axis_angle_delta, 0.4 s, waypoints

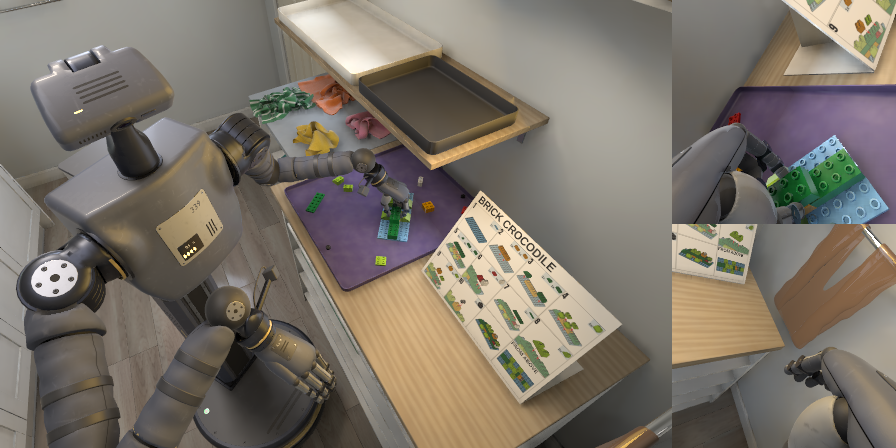R 419 -75 228, 0 0 -100, 99 15 0, 96, tips 15 -12 123, 21 106 124, 4 106 125, -13 107 122, -28 104 102. L 324 536 54, 0 0 -100, -95 -32 0, 13, tips 15 -27 124, 15 -67 125, 7 -45 63, -10 -42 56, -22 -42 51. Base. Camera 676 -266 976, -40 54 -74, 85 53 -7

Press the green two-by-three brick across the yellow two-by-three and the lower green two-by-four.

right position: 0.0 0.0 0.0
left position: -0.2 -0.1 -1.9; rotation: 0.41 -0.91 -0.01 2.2; gripper: 0.0; thumb: 0.4 -3.8 -1.8; index: 0.6 3.6 -1.8; middle: 0.0 0.0 0.0; ring: 0.0 0.1 0.1; little: 0.0 0.0 0.0
base: 0.0 0.0 0.0
